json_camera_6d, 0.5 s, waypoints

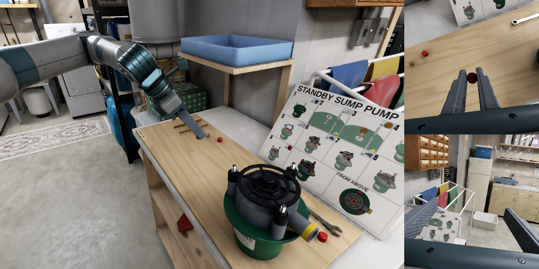R 235 -61 9, 75 -28 61, 66 40 -63, 128. L -8 -7 642, 55 61 57, 32 48 -82, 19. Base. Camera 491, -1 -87 -50
{"right": {"position": [0.235, -0.061, 0.009], "rotation": [0.063, -0.875, -0.480, 0.664, 0.396, -0.635], "gripper": 0.128}, "left": {"position": [-0.008, -0.007, 0.642], "rotation": [0.770, -0.634, -0.067, 0.321, 0.476, -0.818], "gripper": 0.019}, "base": [0.000, 0.000, 0.000]}

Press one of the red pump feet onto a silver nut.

{"right": {"position": [0.235, -0.061, 0.009], "rotation": [0.063, -0.875, -0.480, 0.664, 0.396, -0.634], "gripper": 0.128}, "left": {"position": [0.056, 0.008, 0.471], "rotation": [0.812, -0.537, -0.228, 0.089, 0.501, -0.861], "gripper": 0.000}, "base": [0.000, 0.000, -0.001]}
